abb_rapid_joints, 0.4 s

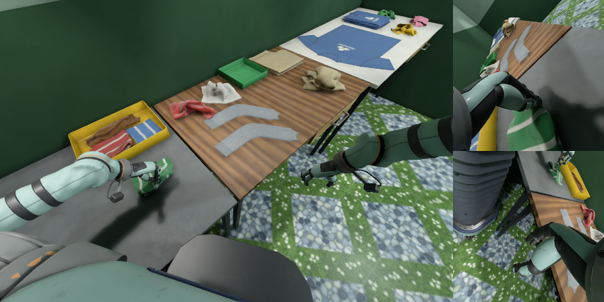R joints 111 52 -144 105 -23 20 88, 423 -209 853, 0 -24 -97, 2 97 -24, 53, tips 13 7 104, 18 72 106, 3 72 105. L joints -24 68 4 130 77 -53 11, 307 340 852, -1 -2 -100, -86 51 0, 0, tips 12 -35 105, 18 -40 105, 3 -39 105. Torso joints 264. Base. Head 14 49. Camera 120 20 1382, 56 16 -81, 25 -97 -2
T_ROB_R: MoveAbsJ [111.4,51.9,-144.0,105.1,-22.9,19.7,87.8], vmax, fine, tool0;
T_ROB_R: g_MoveTo 52.8;
T_ROB_R: Set_thumb [12.5,6.6,104.3];
T_ROB_R: Set_index [17.7,71.9,105.5];
T_ROB_R: Set_middle [3.2,72.1,105.1];
T_ROB_L: MoveAbsJ [-24.0,67.6,3.8,130.4,76.6,-52.9,10.9], vmax, fine, tool0;
T_ROB_L: g_MoveTo 0.0;
T_ROB_L: Set_thumb [11.6,-35.1,104.6];
T_ROB_L: Set_index [18.1,-39.7,104.7];
T_ROB_L: Set_middle [2.8,-39.4,105.3];
Set_torso [264.4];
Set_base [0.0,0.0,0.0];
Set_head [14.3,48.6];

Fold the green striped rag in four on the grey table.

T_ROB_R: g_MoveTo 53.0;
T_ROB_R: Set_thumb [12.6,6.5,104.3];
T_ROB_R: Set_index [17.7,72.4,105.4];
T_ROB_R: Set_middle [3.3,72.3,105.2];
T_ROB_L: MoveAbsJ [-30.3,68.7,9.7,131.6,80.3,-49.9,6.6], vmax, fine, tool0;
T_ROB_L: Set_thumb [16.5,-63.1,90.1];
T_ROB_L: Set_index [14.7,-21.7,94.3];
T_ROB_L: Set_middle [4.6,-30.0,99.7];
Set_head [14.2,48.6];
